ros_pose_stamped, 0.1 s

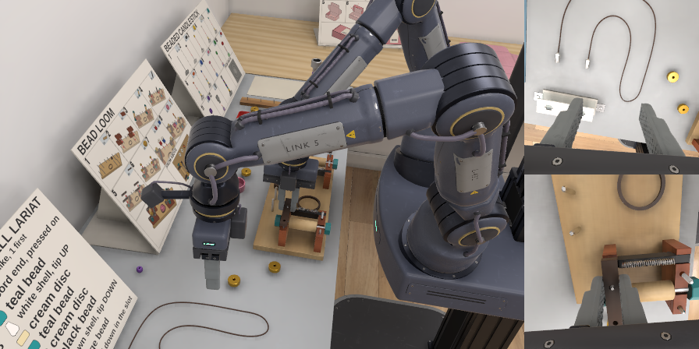R 383 78 94, 0 0 -100, -100 1 0, 15. L 462 399 231, 0 -1 -100, 11 -99 1, 59. Base. Camera 324 891 813, 11 -78 -62, -98 -18 4
right_pose: {position: {x: 0.3831, y: 0.0781, z: 0.0941}, orientation: {x: 0.704, y: -0.711, z: 0.001, w: 0.002}}
right_gripper: {position: 0.0155}
left_pose: {position: {x: 0.4620, y: 0.3991, z: 0.2306}, orientation: {x: 0.999, y: 0.054, z: 0.001, w: 0.003}}
left_gripper: {position: 0.0595}
base: {forward: 0.0000, left: 0.0000, turn_left: 0.000}

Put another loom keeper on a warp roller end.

right_pose: {position: {x: 0.3830, y: 0.0775, z: 0.0896}, orientation: {x: 0.704, y: -0.711, z: 0.002, w: 0.002}}
right_gripper: {position: 0.0005}
left_pose: {position: {x: 0.4621, y: 0.3991, z: 0.2306}, orientation: {x: 0.999, y: 0.054, z: 0.001, w: 0.003}}
base: {forward: 0.0001, left: 0.0001, turn_left: 0.000}
